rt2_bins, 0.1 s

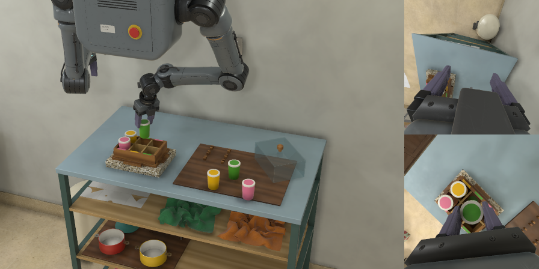R 248 96 182, 19 26 -95, 81 -59 0, 48. L 386 417 278, 1 -1 -100, 100 3 1, 94. Base. Camera -1598 -791 1288, 82 28 -50, 32 -95 0

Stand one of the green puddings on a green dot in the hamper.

0 129 129 122 128 128 128 130 128 128 128 128 128 128 0 128 128 128
